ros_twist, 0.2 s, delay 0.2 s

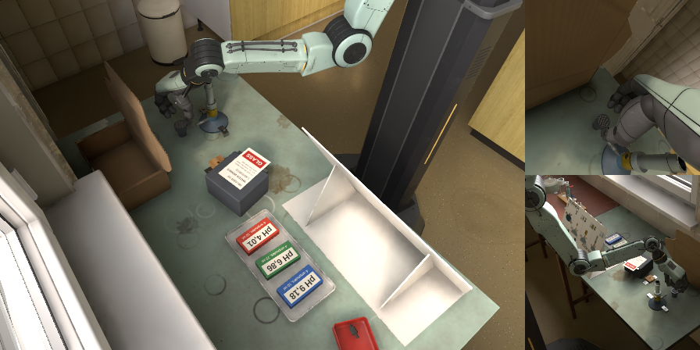R 605 -215 76, -1 0 -100, 47 -88 0, 44, tips 19 25 149, 30 88 150, 8 87 150, -13 48 80. Camera 782 594 855, -29 -52 -80, -87 49 0

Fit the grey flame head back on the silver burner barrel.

twist: {linear: {x: 0.002, y: 0.002, z: -0.073}, angular: {x: 0.01, y: -0.03, z: 0.02}}
gripper: {position: 0.044}
thumb: {thumb_x: 0.000, thumb_y: 0.000, thumb_z: 0.000}
index: {index_x: 0.000, index_y: 0.000, index_z: 0.000}
middle: {middle_x: 0.000, middle_y: 0.000, middle_z: 0.000}
ring: {ring_x: 0.000, ring_y: 0.000, ring_z: 0.000}
